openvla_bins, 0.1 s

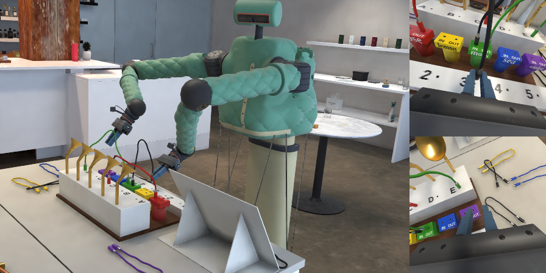R -444 28 2069, -59 79 -16, -53 -23 81, 23. L -227 178 1980, -67 59 -45, -67 -22 71, 13. Base. Camera 780, 6 -97 -25

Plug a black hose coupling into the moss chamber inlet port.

128 128 128 128 128 128 54 128 132 129 128 128 128 1 128 128 128
